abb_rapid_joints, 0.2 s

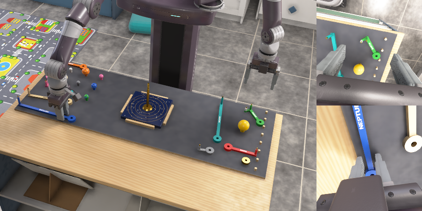R joints 6 92 0 36 0 51 85, 605 -243 27, -1 0 -100, -100 1 1, 26. L joints 51 30 31 100 0 19 -51, 285 468 159, 0 0 -100, 0 100 0, 94. Torso joints 740. Base. Camera 1633 442 1156, -72 -20 -67, -31 95 5
T_ROB_R: MoveAbsJ [5.8,92.3,0.3,36.4,0.1,51.5,84.8], vmax, fine, tool0;
T_ROB_R: g_MoveTo 26.0;
T_ROB_L: MoveAbsJ [51.3,30.2,30.6,100.1,0.0,19.2,-51.3], vmax, fine, tool0;
T_ROB_L: g_MoveTo 94.0;
Set_torso [740.0];
Set_base [0.0,0.0,0.0];

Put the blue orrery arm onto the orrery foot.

T_ROB_R: MoveAbsJ [5.8,93.6,-0.1,35.2,0.1,51.5,84.8], vmax, fine, tool0;
Set_base [-0.1,0.1,0.0];
